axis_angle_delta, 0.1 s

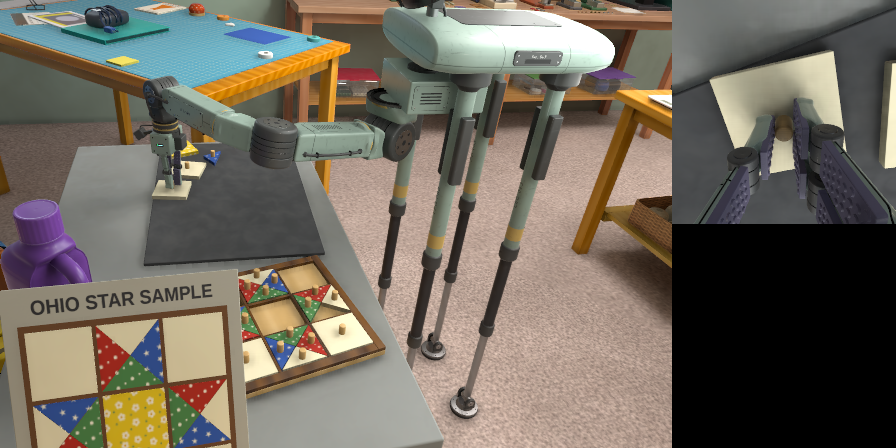R 782 -123 44, 0 0 -100, -39 -92 0, 13. Base. Camera 716 1226 750, -24 -81 -53, -97 24 7

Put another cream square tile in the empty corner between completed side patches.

position: 0.0 0.0 -0.1; rotation: -0.68 -0.70 -0.22 0.1; gripper: 0.0
base: 0.0 0.0 0.0
